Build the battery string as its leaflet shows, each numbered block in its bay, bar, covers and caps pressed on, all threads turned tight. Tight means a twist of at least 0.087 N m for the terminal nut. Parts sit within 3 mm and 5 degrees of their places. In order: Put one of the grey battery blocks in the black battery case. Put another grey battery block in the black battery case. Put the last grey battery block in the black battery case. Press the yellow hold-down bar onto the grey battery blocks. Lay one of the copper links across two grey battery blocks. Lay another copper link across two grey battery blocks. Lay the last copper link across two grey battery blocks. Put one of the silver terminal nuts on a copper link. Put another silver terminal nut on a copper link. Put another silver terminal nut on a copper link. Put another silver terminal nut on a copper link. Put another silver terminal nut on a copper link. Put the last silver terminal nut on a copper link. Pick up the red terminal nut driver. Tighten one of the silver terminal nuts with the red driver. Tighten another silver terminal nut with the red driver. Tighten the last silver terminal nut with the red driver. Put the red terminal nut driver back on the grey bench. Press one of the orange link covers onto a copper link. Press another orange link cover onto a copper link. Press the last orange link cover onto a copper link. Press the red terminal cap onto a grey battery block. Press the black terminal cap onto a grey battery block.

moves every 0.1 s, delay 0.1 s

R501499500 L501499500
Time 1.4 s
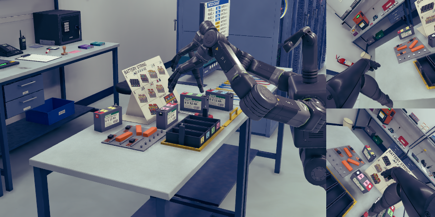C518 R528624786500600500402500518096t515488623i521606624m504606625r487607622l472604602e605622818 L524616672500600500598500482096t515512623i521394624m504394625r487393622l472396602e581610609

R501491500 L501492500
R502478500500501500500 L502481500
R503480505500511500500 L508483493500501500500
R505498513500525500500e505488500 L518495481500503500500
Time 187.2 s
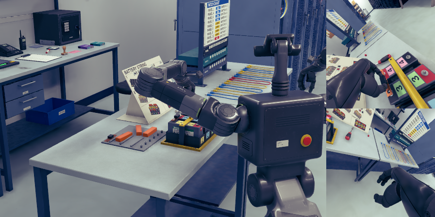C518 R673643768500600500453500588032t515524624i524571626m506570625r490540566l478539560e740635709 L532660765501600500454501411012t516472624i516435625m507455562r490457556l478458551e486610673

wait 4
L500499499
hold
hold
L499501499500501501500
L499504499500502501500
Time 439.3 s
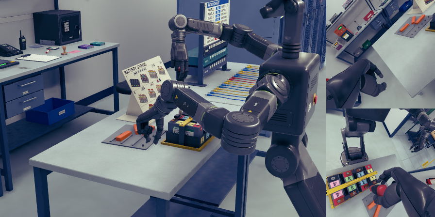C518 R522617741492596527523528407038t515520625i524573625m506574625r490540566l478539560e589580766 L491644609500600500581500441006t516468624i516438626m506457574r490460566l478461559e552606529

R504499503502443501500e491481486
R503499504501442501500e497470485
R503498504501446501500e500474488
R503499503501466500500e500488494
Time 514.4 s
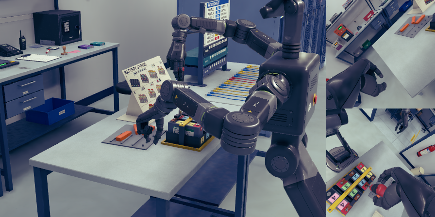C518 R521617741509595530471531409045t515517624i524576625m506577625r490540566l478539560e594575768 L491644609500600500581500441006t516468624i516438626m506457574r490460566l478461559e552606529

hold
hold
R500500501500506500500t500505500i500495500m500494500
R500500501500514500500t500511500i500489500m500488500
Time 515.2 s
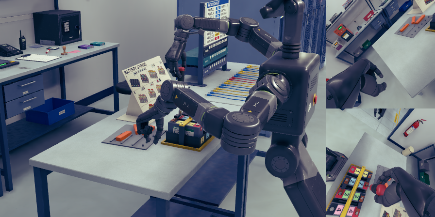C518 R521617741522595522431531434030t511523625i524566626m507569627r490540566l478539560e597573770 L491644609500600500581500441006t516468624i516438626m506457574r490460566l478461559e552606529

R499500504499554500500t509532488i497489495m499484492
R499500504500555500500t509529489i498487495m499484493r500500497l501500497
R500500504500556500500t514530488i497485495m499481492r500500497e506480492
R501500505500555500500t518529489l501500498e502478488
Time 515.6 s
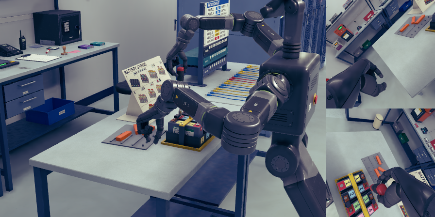C518 R520617741531595499405531502024t504528622i525566624m507568625r490540563l479539557e602566769 L491644609500600500581500441006t516468624i516438626m506457574r490460566l478461559e552606529

R502500505501555500500t522528490r500500497l500500498e498479486
R503499505501553499500t527528490r500500497l500500498e494481485
R502500504501534500500e495488489
R501502502500514500500t523527489r500501497l500501498
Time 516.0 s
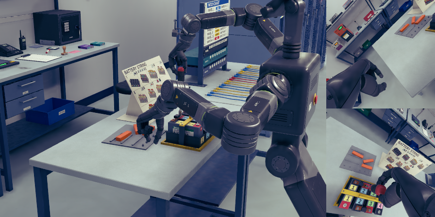C518 R520616742522595479430530565018t506531622i524562624m507566624r490540559l479539554e602558764 L491644609500600500581500441006t516468624i516438626m506457574r490460566l478461559e552606529

hold
hold
R502502500500507499500t523526489r499501499l500501498
R502502500500513498500
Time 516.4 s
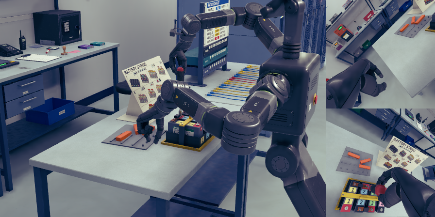C518 R520616742520595478434530569018t506531622i524562624m507566624r490541557l479540552e602557763 L491644609500600500581500441006t516468624i516438626m506457574r490460566l478461559e552606529

R502503500499521498500t520531487i497482494m499484494r500501499
R502503500499526499500i496478492m500491498r500501499
R502503500499530499500e492492488
R502504499499529499500
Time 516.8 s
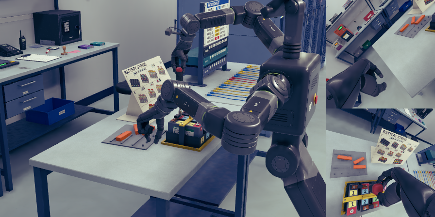C518 R521616743513595473457530585012t512533622i525564625m506557622r490542556l478541551e601555761 L491644609500600500581500441006t516468624i516438626m506457574r490460566l478461559e552606529

R501504499499519499500t518526489i495482494m500494498r500501500
Rt514518493i497484495
Rt512513496i497486496m500503502l500501500
Rt510508497i498487496m500504502
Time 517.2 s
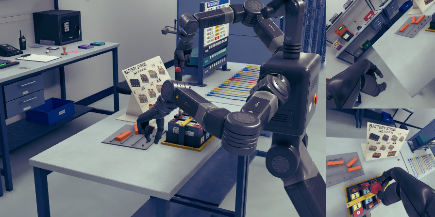C518 R521615743506595470477530592007t515536622i524565625m506550620r490543556l478541551e599553758 L491644609500600500581500441006t516468624i516438626m506457574r490460566l478461559e552606529

Rt508505499i498490497m500505502
Rt500504500i499491498m500501502
R499505499500500499500t499505500i499491498
Rt500508498m500498500
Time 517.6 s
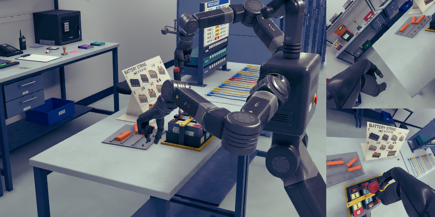C518 R521615743506595470477531592007t519535623i522560624m506554623r490543556l478542551e599553758 L491644609500600500581500441006t516468624i516438626m506457574r490460566l478461559e552606529

R500505499t500507499i500494499m500499500
Rt500505499i500496499m500501500
Rt500502500i500498500m500501501
Rt500499500i500500499m500501500
Rt500499500i500501500m500501500
Rt500498500i500502500m500502500
R500505500t500498500i500503500m500503500
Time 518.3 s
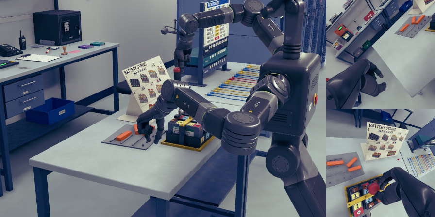C518 R521615742506595470478530593010t518533623i522560625m506555623r490543556l478542551e599552758 L491644609500600500581500441006t516468624i516438626m506457574r490460566l478461559e552606529

Rt500495500i500506500m500507500r500499501l500500501
Rt499487500i500512500m500515501r500498503l501498503
Rt498479501i501516501m500520502r500497505l501498506
Rt498474500i501518501m500521502r500498506l500499503
Rt499478499i501512500m500514501l501498503
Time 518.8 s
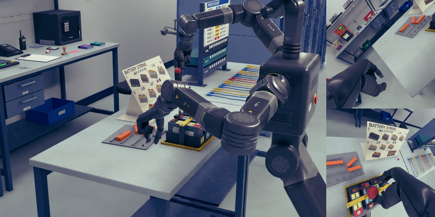C518 R521616742507595470478530593036t516520624i523572625m506570624r490541559l478540554e599553758 L491644609500600500581500441006t516468624i516438626m506457574r490460566l478461559e552606529

Rt499489499r500500504l501498503
Rt500503501r500500502
Rt500509501r500500502l500500502
Rm500501500
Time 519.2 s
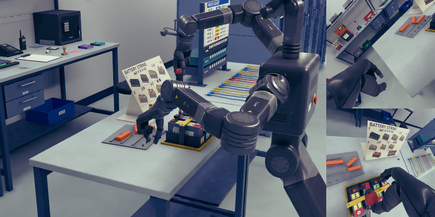C518 R521617742507595470477531593068t515501624i524584625m506583625r490540565l479538558e598553758 L491644609500600500581500441006t516468624i516438626m506457574r490460566l478461559e552606529

Rr500500501l500501501
hold
hold
hold
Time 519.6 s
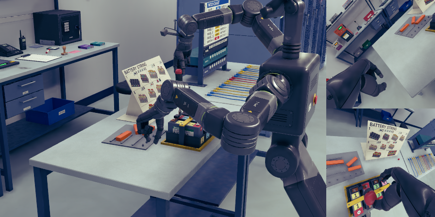C518 R521617742507595470477531592061t515509624i524584625m506584625r490540566l479539559e598553758 L491644609500600500581500441006t516468624i516438626m506457574r490460566l478461559e552606529

hold
hold
hold
hold
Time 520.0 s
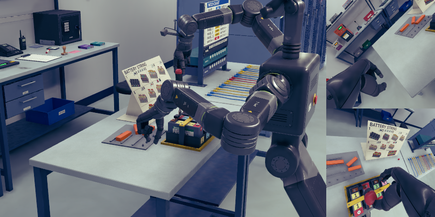C518 R521617742507595470477531592061t515509624i524584625m506584625r490540566l479539559e598553758 L491644609500600500581500441006t516468624i516438626m506457574r490460566l478461559e552606529

R499499495
R497499489
R496499485
R496499485
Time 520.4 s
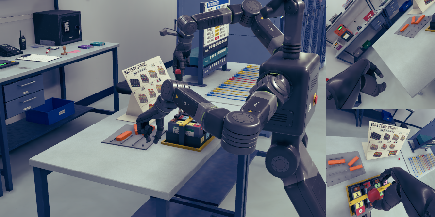C518 R520617739507595470477531592061t515509624i524584625m506584625r490540566l479539559e597553757 L491644609500600500581500441006t516468624i516438626m506457574r490460566l478461559e552606529

R496499486499501500500
R497500488
R499500493
hold
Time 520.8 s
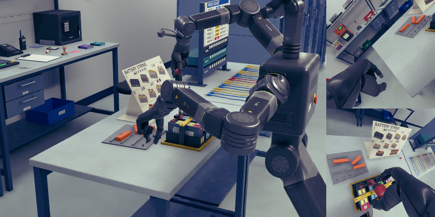C518 R518617733507595470478531592061t515509624i524584625m506584625r490540566l479539559e594552754 L491644609500600500581500441006t516468624i516438626m506457574r490460566l478461559e552606529

hold
R501499501
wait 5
Rt500503500i500498500m500498500
Rt500508500i500492500m500492500
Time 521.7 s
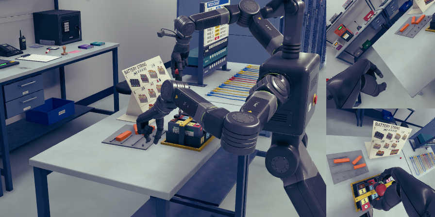C518 R518617733507595469478531592060t515509624i524584625m506584625r490540566l479539559e593552753 L491644609500600500581500441006t516468624i516438626m506457574r490460566l478461559e552606529

Rt500512500i500488500m500488500
Rt500512500i500488500m500488500
Rt500510500i500488500m500488500
Rt500509500i500489500m500494500
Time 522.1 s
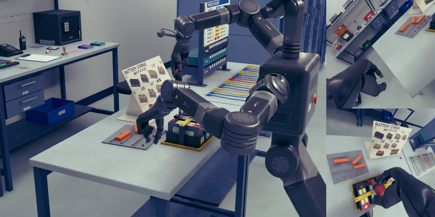C518 R518617733507595469478531592036t515521624i524571625m506572626r490540566l479539559e593552753 L491644609500600500581500441006t516468624i516438626m506457574r490460566l478461559e552606529

Rt500500499i500501500m500499499
Rt500505498i499502499m500497498r500501498l500500498
Rt500503499i499503499m500498498r500500497
Rt500505500i500498500m500495499r500500497l501500497
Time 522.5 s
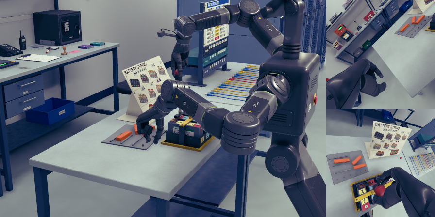C518 R518617733507595470478531592034t515521624i523569625m506572625r490540565l479539558e593552753 L491644609500600500581500441006t516468624i516438626m506457574r490460566l478461559e552606529

Rr500500497
Rl500500498
Rr500501498l500501498
hold
R502499504
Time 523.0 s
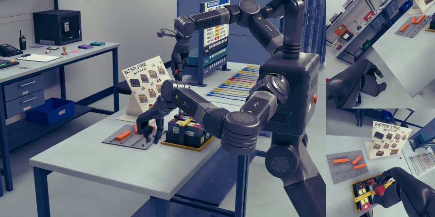C518 R518617733507595470478531592034t515521624i524568625m506572626r490540561l479540555e593552753 L491644609500600500581500441006t516468624i516438626m506457574r490460566l478461559e552606529

R503499508
R504500510
R505500510500500500500e505498503
R504500510t500506499i500498500m500495499r499501499
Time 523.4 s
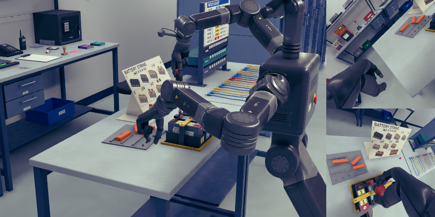C518 R518617735507595470478531592033t515522624i524567625m506571626r490541561l479540555e595553755 L491644609500600500581500441006t516468624i516438626m506457574r490460566l478461559e552606529

R504500510
R504501510i500498499m500495499l500500499
R504501510t500506499r500500499
R504501510t500507499m500495499
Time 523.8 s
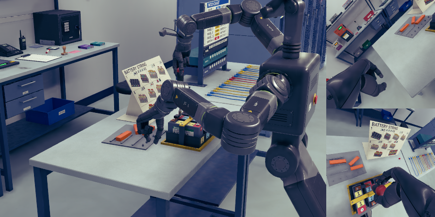C518 R520617739507595470478531592030t515523624i524566625m506569626r490542560l479540554e597552756 L491644609500600500581500441006t516468624i516438626m506457574r490460566l478461559e552606529

R504501510r500500499
R503501507i499498500m500495498r500501499l500501499
Rr500501498
hold
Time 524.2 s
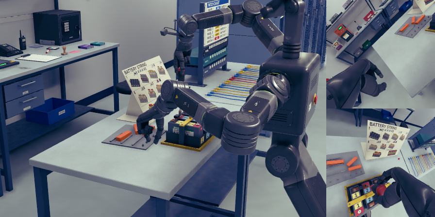C518 R521617742507595469478531592029t515523624i524566625m506569626r490542559l478541553e598553758 L491644609500600500581500441006t516468624i516438626m506457574r490460566l478461559e552606529

hold
hold
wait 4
R501501501501505500500t501511498i500498499m500494498
R502501501501512500500t502521494i499492498m500489496r500500501
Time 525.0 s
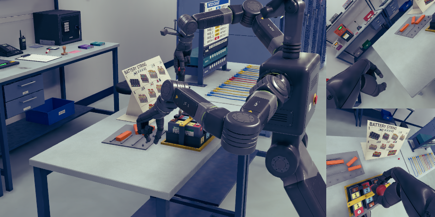C518 R521617742507595469478531592029t515523624i523565625m506568626r490542557l478541553e598553758 L491644609500600500581500441006t516468624i516438626m506457574r490460566l478461559e552606529

R502501501500520500500t504533489i498487496m500483493
R502501501500526500500t504534487i498486495m499482492r500500499l501500499
R503502501500529499500t505534487m499480491r500501498e490503495
R503502501500530499500t508534487m499479491
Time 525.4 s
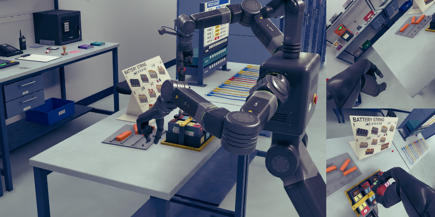C518 R521616742497595469507531595025t510526623i523562624m506569626r490542558l478541552e596552756 L491644609500600500581500441006t516468624i516438626m506457574r490460566l478461559e552606529

R503502500500531500500t511529490i499490497m499480492l500500499
R503502500500531500500t515524493i499494498m499483493
R503501500500531499500t518519496i499498500m499485495r500499501l500500501
R504502500500529499500t518512499i499502501m499488496r500499502
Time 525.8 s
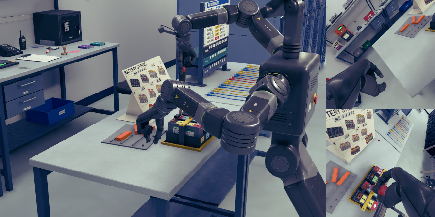C518 R521616742485595473545531584022t504527622i524560624m507569626r490543556l478541551e593553754 L491644609500600500581500441006t516468624i516438626m506457574r490460566l478461559e552606529

R503502499500519499500t517510499m498489496r500499503l501499502
Rt517512498m498488496l501499502
Rt517514498i499499500
Rt516516497i499498499r500500501
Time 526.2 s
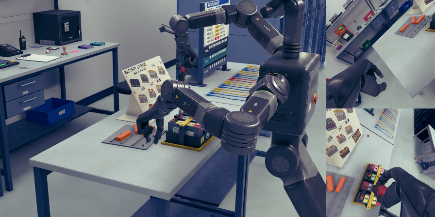C518 R521616742480595477561531573025t507525623i524562625m506568625r490542560l479540554e591553752 L491644609500600500581500441006t516468624i516438626m506457574r490460566l478461559e552606529

Rt513512498m499491497
R501503500499500500500t504504500i500499500m500497499
R501502500499497500500t500499500i500501500m500501500r500500499
R501502501500491499500i500502500m500502500
R500502501500484499500t501499500i500503500m500502500e502499500
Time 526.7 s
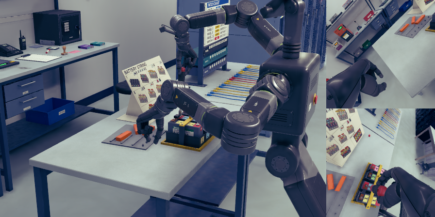C518 R521616742481595475558531575027t505524623i524562624m506569625r490542560l479540554e591553753 L491644609500600500581500441006t516468624i516438626m506457574r490460566l478461559e552606529

R499502501500467500500t502498500i500504500m500503500
R498502501501450500500t503496500i500508501m500505500r500500501
R497502501502441500500t507496501i500508501m500503500r500498503l500499502e514505516
R497503501501440500500t509497501i500506501r500498503l500499504
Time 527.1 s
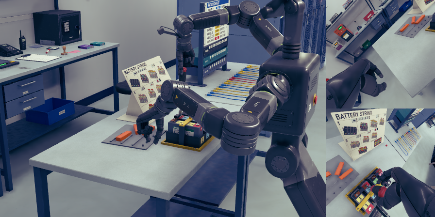C518 R521617742497595470511530595036t507520623i524568625m506573625r490542560l479540554e594554756 L491644609500600500581500441006t516468624i516438626m506457574r490460566l478461559e552606529

R498501499501440501500t506500501i500503500r500498503e516510519
R499501498501439501500t503502500r500500502
R499499497501440502500r500500502l500500502e514515519
R500499498500441502500r500500502
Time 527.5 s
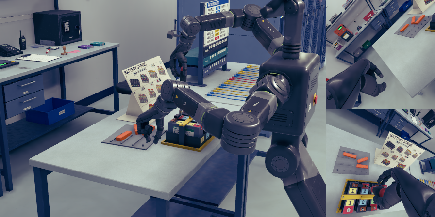C518 R521618742521596479434529569039t515519624i524573625m506574625r490540564l479539558e601558763 L491644609500600500581500441006t516468624i516438626m506457574r490460566l478461559e552606529

R501498498500440501500
R501499498500440501500r500501501e503521513
R501499498500441502500
R502499498500444502500
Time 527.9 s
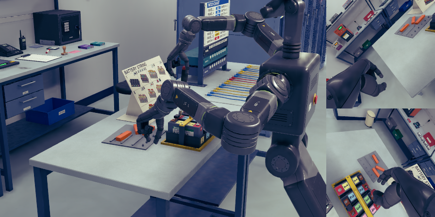C518 R521618741528596502404528494038t515520624i524573625m506574625r491540565l479539559e604567770 L491644609500600500581500441006t516468624i516438626m506457574r490460566l478461559e552606529

R502499499500463501500
hold
hold
hold
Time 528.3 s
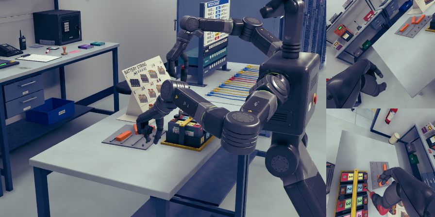C518 R521618741524596513415527454038t515520624i524573625m506574625r491540565l479539559e602573772 L491644609500600500581500441006t516468624i516438626m506457574r490460566l478461559e552606529

hold
Rt501509501i498495501m497494502
hold
Rt501507500i498495501m498494501
Ri499494501m500491499
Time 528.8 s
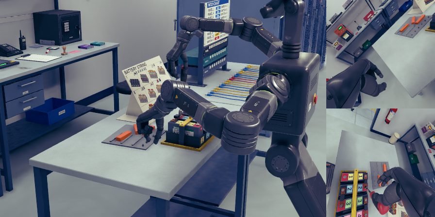C518 R521618741524596513415527455027t516527625i522569626m503569627r491540565l479539559e602573772 L491644609500600500581500441006t516468624i516438626m506457574r490460566l478461559e552606529

Ri500494500m500491498
Ri500493499m500491498
Ri499491498m501491498
Ri499492498m501493498
